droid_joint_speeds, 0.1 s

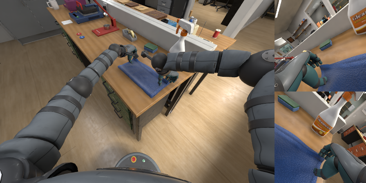R joints 102 17 -116 87 -112 83 -63, 531 -99 29, 0 0 -100, 73 -69 -1, 44, tips 15 17 125, 21 76 125, 4 76 125, -12 76 122, -27 79 109. L joints 70 13 -54 37 54 -34 0, 719 104 32, 32 -10 -94, -90 29 -34, 45, tips 15 -16 124, 21 -76 125, 4 -76 125, -13 -77 121, -28 -78 109. Torso joints 680. Camera 130 9 462, 58 7 -81, 11 -99 0

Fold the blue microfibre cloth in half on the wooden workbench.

[0.02, 0.00, 0.02, -0.01, 0.02, 0.02, -0.02, 0.54, 0.000, 0.000, 0.000, 0.000, 0.000, 0.000, 0.000, 0.000, 0.000, 0.000, 0.000, 0.000, 0.000, 0.000, 0.000, 0.02, 0.00, 0.00, 0.01, -0.01, -0.02, 0.02, 0.54, -0.004, -0.013, 0.000, 0.000, 0.000, 0.000, 0.000, 0.000, 0.000, 0.000, 0.000, 0.000, 0.000, 0.000, 0.000, 0.000]
